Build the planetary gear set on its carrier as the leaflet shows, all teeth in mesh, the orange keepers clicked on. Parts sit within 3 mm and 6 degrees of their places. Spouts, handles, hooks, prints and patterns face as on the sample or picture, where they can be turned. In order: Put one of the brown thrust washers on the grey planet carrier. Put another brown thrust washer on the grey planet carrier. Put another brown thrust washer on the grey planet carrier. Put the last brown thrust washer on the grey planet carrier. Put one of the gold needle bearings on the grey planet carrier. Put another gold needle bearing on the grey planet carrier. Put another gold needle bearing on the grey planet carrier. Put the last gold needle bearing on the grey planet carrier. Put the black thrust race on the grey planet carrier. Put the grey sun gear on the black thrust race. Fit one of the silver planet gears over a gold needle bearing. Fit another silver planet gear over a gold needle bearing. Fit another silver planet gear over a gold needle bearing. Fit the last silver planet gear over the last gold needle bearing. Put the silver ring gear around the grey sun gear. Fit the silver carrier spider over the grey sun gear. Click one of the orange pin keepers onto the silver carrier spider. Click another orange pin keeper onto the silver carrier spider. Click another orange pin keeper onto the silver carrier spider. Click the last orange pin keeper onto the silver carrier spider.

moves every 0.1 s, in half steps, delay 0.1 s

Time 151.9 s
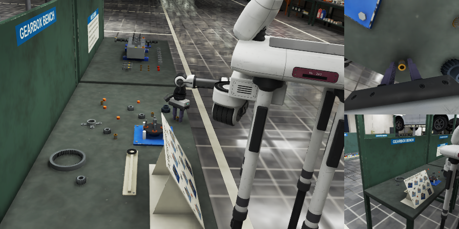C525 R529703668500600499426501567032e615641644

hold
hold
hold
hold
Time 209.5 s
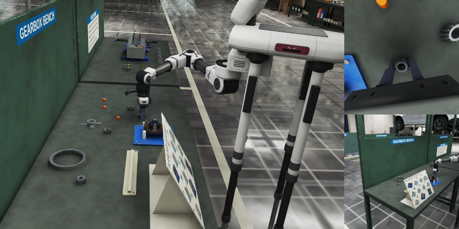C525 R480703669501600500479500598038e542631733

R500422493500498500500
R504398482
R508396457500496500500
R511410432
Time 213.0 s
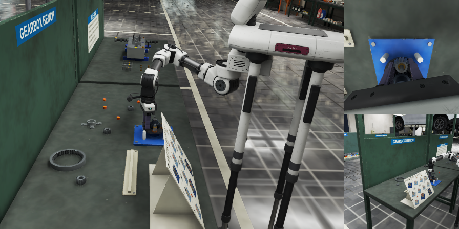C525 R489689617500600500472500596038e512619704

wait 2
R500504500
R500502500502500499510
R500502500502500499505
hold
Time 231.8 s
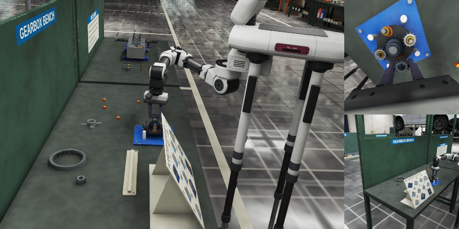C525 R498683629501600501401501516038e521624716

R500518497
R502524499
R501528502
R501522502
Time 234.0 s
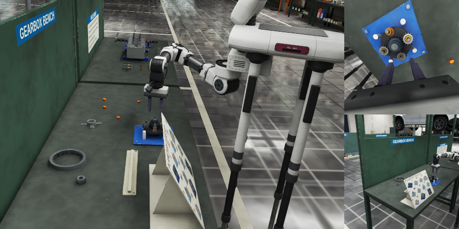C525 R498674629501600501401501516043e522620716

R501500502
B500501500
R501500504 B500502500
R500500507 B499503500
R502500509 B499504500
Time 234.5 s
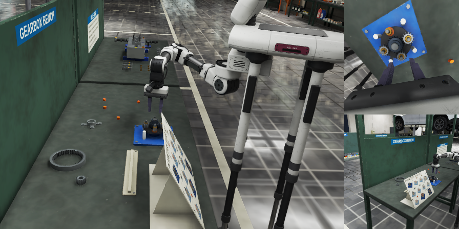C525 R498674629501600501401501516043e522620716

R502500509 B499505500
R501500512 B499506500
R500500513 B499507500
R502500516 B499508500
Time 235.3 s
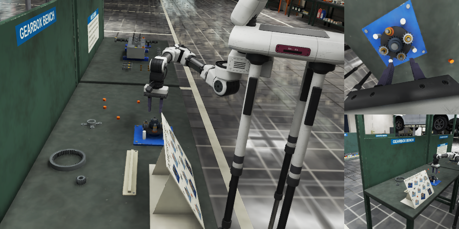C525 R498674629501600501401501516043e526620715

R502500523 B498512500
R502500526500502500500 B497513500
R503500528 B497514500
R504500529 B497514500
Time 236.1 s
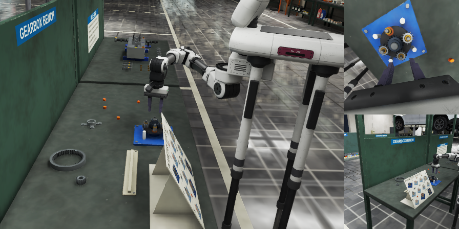C525 R498674629501600500401501517043e534622712

R504500535e528516521 B497517500
R504500535 B497517500
R502500536 B497517500
R505500536 B497518500
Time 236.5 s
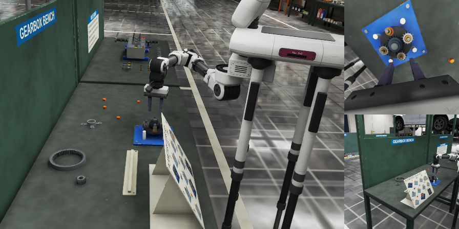C525 R498674629501600500401501517043e539625709

R505500536 B497519500
R503502538 B496519500
R504500539 B496519500
R506500538 B497518500
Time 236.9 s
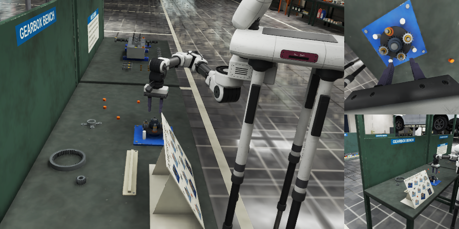C525 R498674629501600500401501517043e545626705

R506500538 B497518500
R503500538 B497518500
R503500538 B496519500
R505498536 B497519500
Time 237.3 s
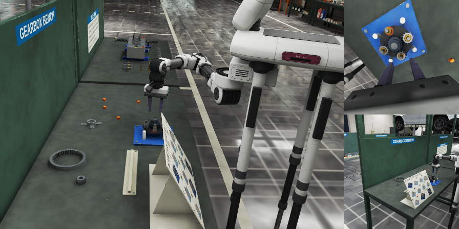C525 R498674629501600500401501517043e552628701

R505500536 B497518500
R505500536 B497518500
R505500536 B497517500
R504500535 B497517500
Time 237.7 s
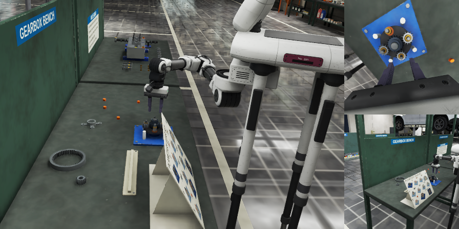C525 R498674629501600500401501517043e557629696

R502500533 B497517500
R502500533 B497517500
R504500532 B497516500
R504500532 B497515500
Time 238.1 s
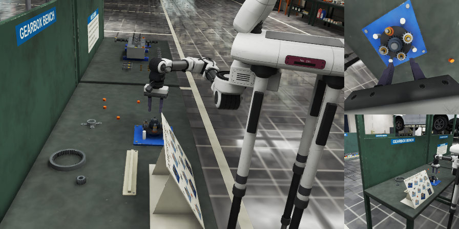C525 R498674629501600500401501517043e563630690

R503500530 B497514500
R503500528 B498514500
R504500525 B498513500
R504500525 B498513500
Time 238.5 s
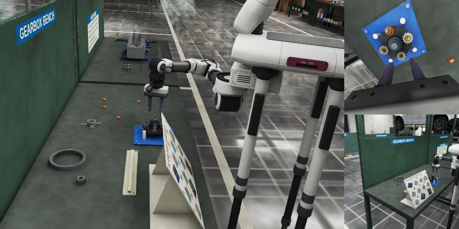C525 R498674629501600500401501516043e567631685

R504500525 B498512500
R502500523 B498511500
R503500520 B498510500
R502500519 B498509500
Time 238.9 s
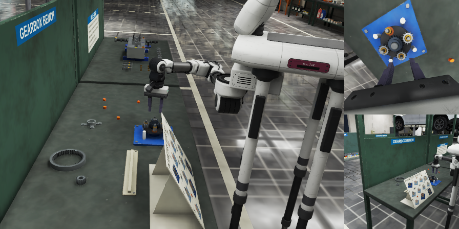C525 R498674629501600500401501517043e570632681

R502500516 B498508500
R501500514 B499507500
R502500513 B499507500
R501500512 B499506500
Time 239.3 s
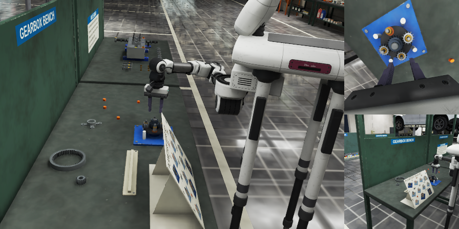C525 R498674629501600500401501517043e572633678

R502500509 B499505500
R500500507
B500502500
R500502503
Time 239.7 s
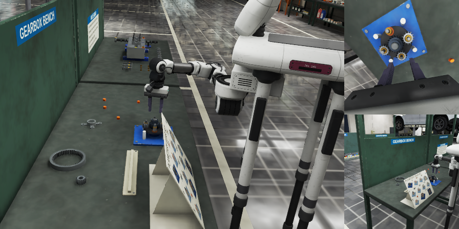C525 R498674629501600500401501517043e573633676

R501500502
hold
hold
hold
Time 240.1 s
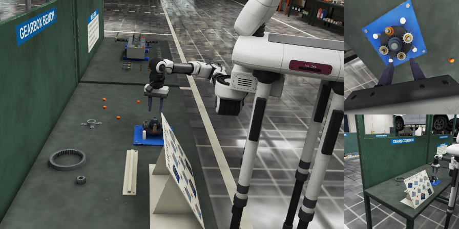C525 R498674629501600500401501517043e573633676

hold
R490500480500500500509e482476496
R477500460e465456494
R460500430e430450487
R447500410e401468481
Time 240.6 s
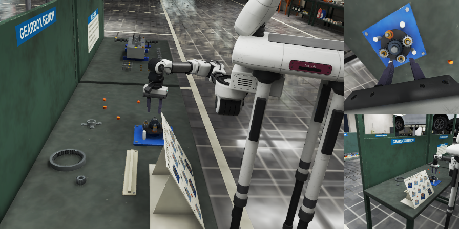C525 R496674625501600500401501517043e570629675

R441500397
R441502394
R441500394500502500500
R440500393
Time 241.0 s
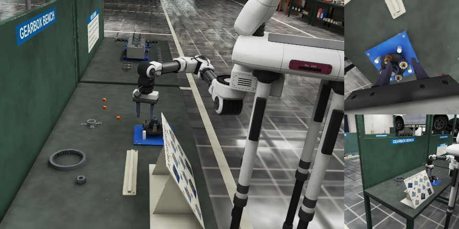C525 R485674607501600500401501517052e549623670

R441500394
R441500394
R441500394
R441500394498502501500
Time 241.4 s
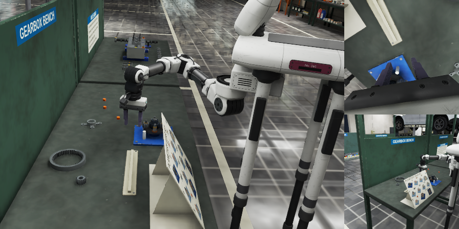C525 R474674585502600501402501518052e526620658

R441500394
R442500396
R441500397
R441502397
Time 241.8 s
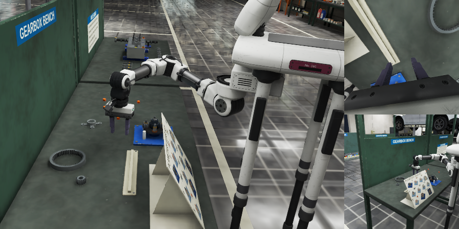C525 R462674564501600500402501519052e509619641

R439502396501502502500
R441502394
R442504396
R441510397
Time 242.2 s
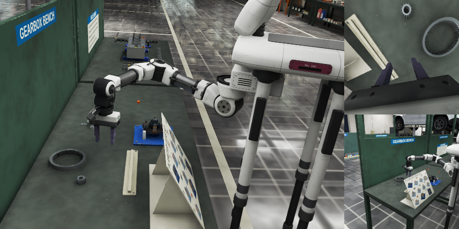C525 R450674543501600501402501520052e496619620

R442522399
R444536405
R455554424
R469564448
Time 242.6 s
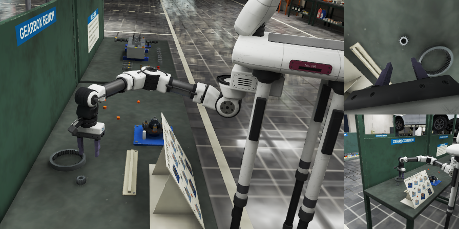C525 R439678523501600501402501520052e489623597

R484556475
R491540492
R497522500
R498514501
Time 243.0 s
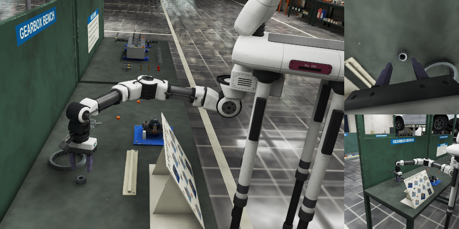C525 R434689515501600501402501520052e487629588

R500508500500502500500
hold
hold
hold
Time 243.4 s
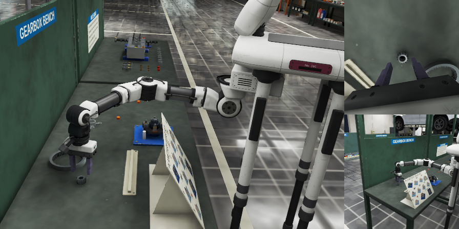C525 R434691515501600501402501520052e487630588

hold
R498514501500508500500
R498530501498514501500
R497548500498516501500
R497552500500512500500
R499544498
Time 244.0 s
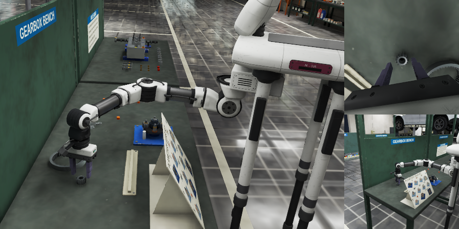C525 R434696516500600500404500528052e487632588

R500530500
R500518500
R500510500
R500506500
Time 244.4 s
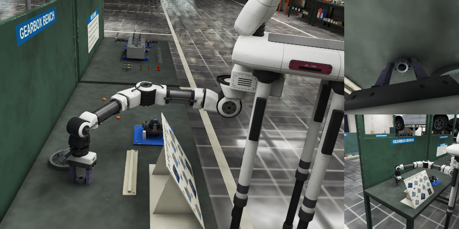C525 R434702515501600500405501530052e487636587

hold
R500506500500500500479
hold
R500508500
hold
R497508502
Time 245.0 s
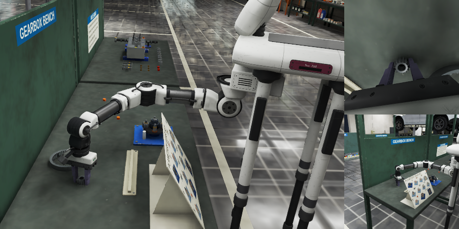C525 R434702515501600500405501530038e487636588

hold
hold
R497508502501500502504
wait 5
R497486502
R498462504
R503426508500500500500
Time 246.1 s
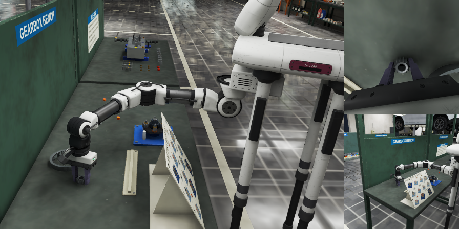C525 R434701515500600501405500530038e487635588

R512402516
R526398535500498500500
R541414554500496500500
R553436575499496498500
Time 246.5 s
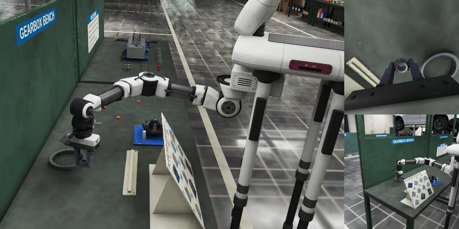C525 R437683520500600501404500529038e488626593

R560456587499496498500
R566476595500496497500e534488612
R569486596502494499500
R569496596
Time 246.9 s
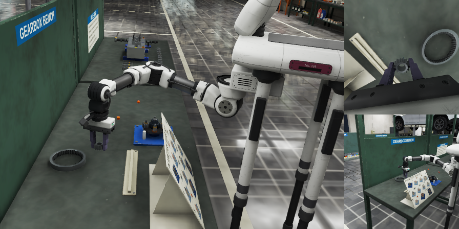C525 R449675538500600500404500526038e493620613

R569498596499496498500
R569500596499496498500
R569500596499496498500
R569500596500496497500
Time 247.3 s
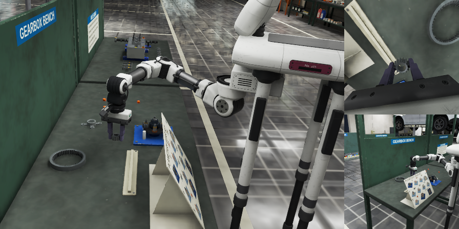C525 R463675556500600500403500523038e504619634

R569500596500496497500
R567500597500494500500
R567502597500494500500
R569502596
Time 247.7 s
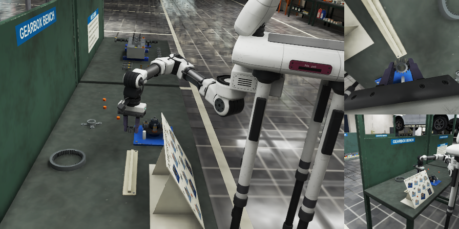C525 R476675576500600500402500520038e519619652

R569500596500496497500
R569500596
R566500595500496500500
R562502586500496500500e611526545
